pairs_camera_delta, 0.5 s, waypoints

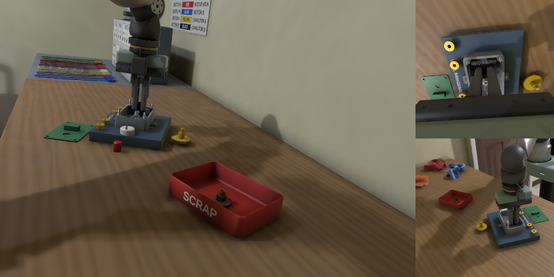R -164 -83 776, -14 94 32, 99 14 4, 8. Camera 256, 14 -94 -32

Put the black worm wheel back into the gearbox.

position x=+0 y=+1 z=+0 rotation rx=+0.1 ry=+0.0 rz=-0.1 grip=+19
